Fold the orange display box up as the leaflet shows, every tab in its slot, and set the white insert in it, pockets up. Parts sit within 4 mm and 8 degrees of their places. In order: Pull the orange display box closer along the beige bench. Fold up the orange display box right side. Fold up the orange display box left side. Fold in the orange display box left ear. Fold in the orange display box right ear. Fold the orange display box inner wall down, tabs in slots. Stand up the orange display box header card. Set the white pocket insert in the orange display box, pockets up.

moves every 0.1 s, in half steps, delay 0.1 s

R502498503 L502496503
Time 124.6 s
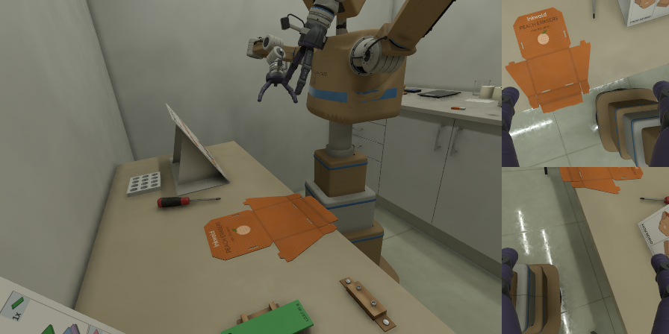C523 R524543519492567426401486498126t500426646i500574647e510491621 L525519425456590500492496600126t500575646i500426647e607460402

B500503501
B500509503
B499518506
L504500495 B498527508
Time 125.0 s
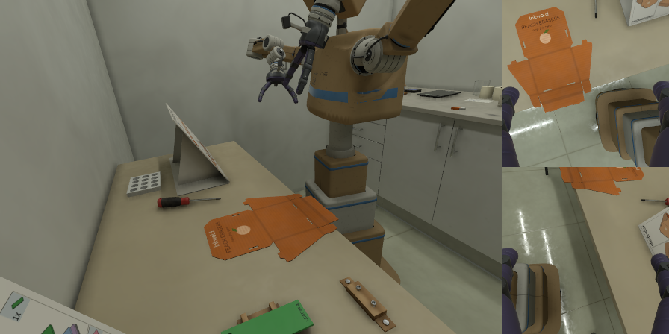C523 R525543515493567426401486497126t500426646i500574647e510491616 L527518422456590500491496600126t500575646i500426647e609460398

B498535511
B497542514
B497548516
B496554517
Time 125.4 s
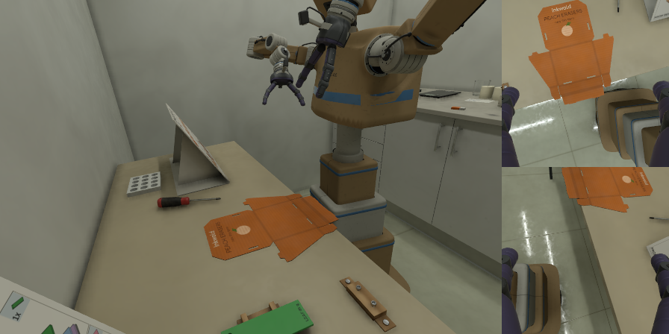C523 R529543497495567426401486494126t500426646i500574647e511491601 L534519404456590498488496599126t500575646i500426647e615460386

B496559518
B496562520
B496564521
B495564520
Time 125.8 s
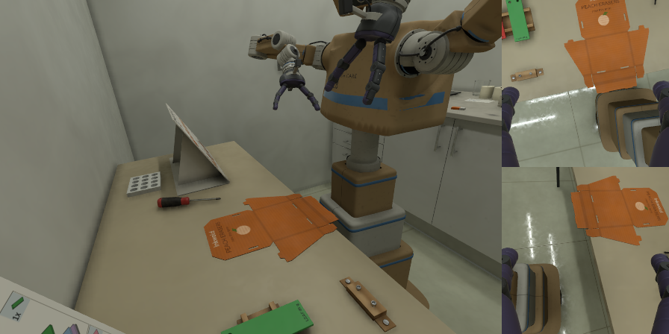C523 R537543468499567426402486488126t500426646i500574647e512491572 L548519376456590496482496598126t500575646i500426647e629460363

B495562520
B496558519
B497555517
B497549516
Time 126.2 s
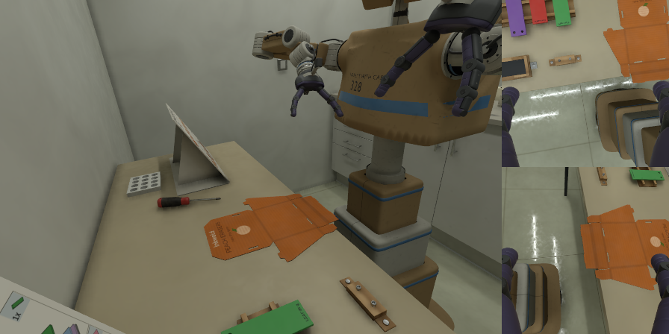C523 R547543439504567426402486483126t500426646i500574647e516491541 L563519347456590493476496597126t500575646i500426647e645460339

B497543514
B497537512
B498527509
B499519506
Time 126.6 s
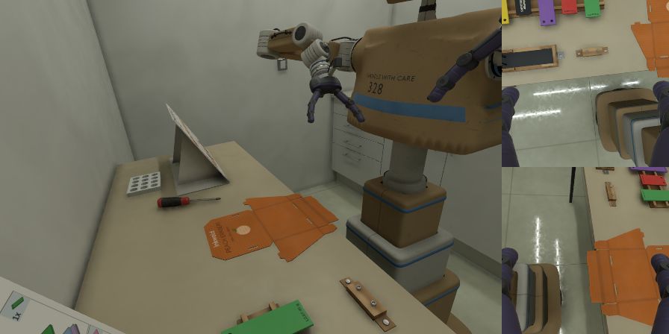C523 R555543420507567426403486479126t500426646i500574647e520491519 L574519329456590492473496596126t500575646i500426647e657460323

R499498506 B500510503
hold
hold
hold
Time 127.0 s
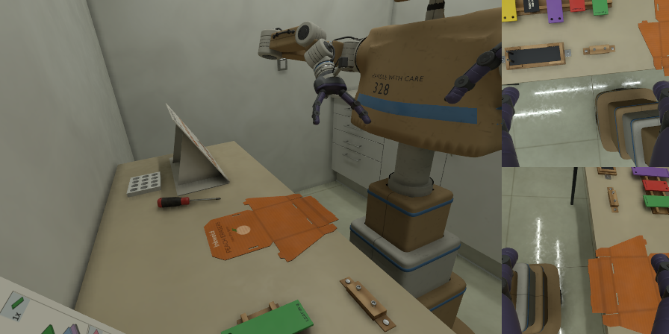C523 R556543416507567426403486478126t500426646i500574647e521492514 L576519325457590491472496596126t500575646i500426647e660460319

hold
hold
hold
hold
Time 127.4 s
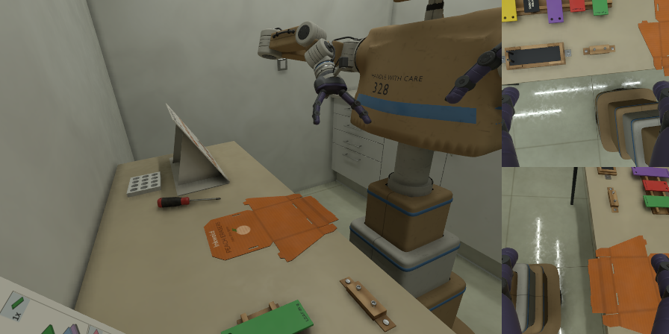C523 R556543416507567426403486478126t500426646i500574647e521491513 L577519325457590491472496596126t500575646i500426647e661460319

R500500503499504496500 L501498502503496500500t500499500i500501500
R493508500496528466500 L503504493515476504500t500488500i500512500
R483516497492552437500 L503512483529456509500i500512500
R479520495490562424500 L502516482534448510500t500489500i500511500
